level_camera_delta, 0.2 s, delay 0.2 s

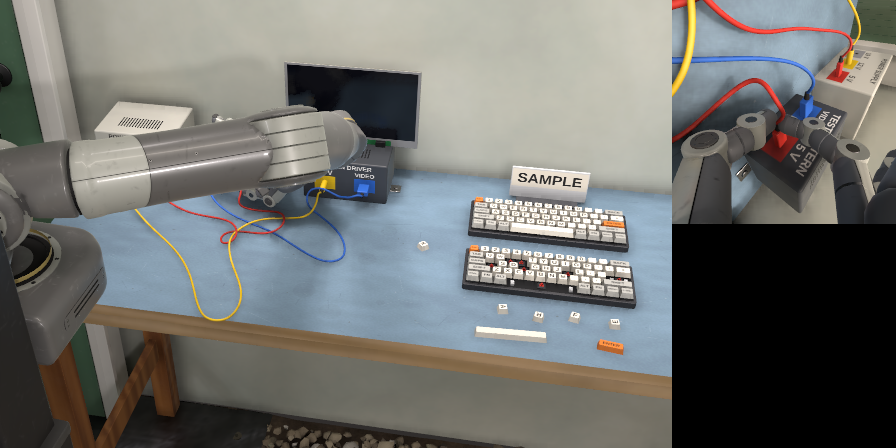R -190 954 1474, -69 59 43, -55 -81 23, 0, tips 0 -19 176, 30 126 155, 0 4 170, -30 125 157. Camera 1822, 0 58 81, 100 0 0

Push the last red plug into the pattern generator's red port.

R501500498500500500503t500491500i500500500m500515505r500502498
